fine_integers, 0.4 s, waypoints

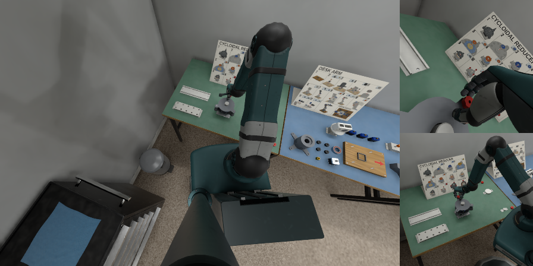R 575 -71 132, 1 0 -100, 99 -16 1, 33, tips 17 26 124, 21 70 125, 5 78 127. Base. Camera -5 171 926, 36 -2 -93, -7 -100 0
57469,-7050,13177,23889,20256,65,3297,1670,2562,12439,2095,6953,12535,472,7765,12689,0,0,0

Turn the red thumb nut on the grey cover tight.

59241,-10532,12980,24457,19661,-39,2876,1521,2470,12434,2127,6839,12526,430,6596,12463,-10,0,-11
